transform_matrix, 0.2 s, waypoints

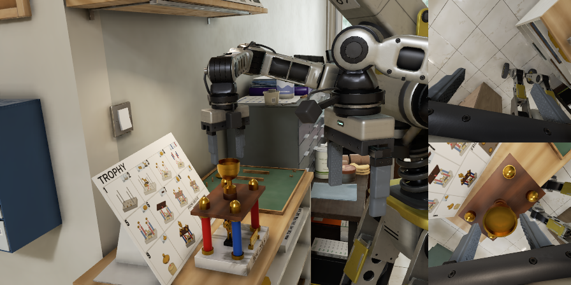R 455 -52 261, 0 0 -100, -92 -39 0, 65. L 342 344 305, 0 0 -100, 0 -100 0, 110. Base. Camera 629 843 535, -15 -96 -25, -98 17 -6
right matrix: 0.392 -0.920 0.000 0.455 -0.920 -0.392 -0.003 -0.052 0.002 0.001 -1.000 0.261; gripper: 0.065
left matrix: 1.000 0.001 0.000 0.342 0.001 -1.000 0.000 0.344 0.000 0.000 -1.000 0.305; gripper: 0.110
base: 0.000 0.000 0.000

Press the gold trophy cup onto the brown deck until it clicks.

right matrix: 0.392 -0.920 0.000 0.455 -0.920 -0.392 -0.003 -0.052 0.003 0.001 -1.000 0.262; gripper: 0.074
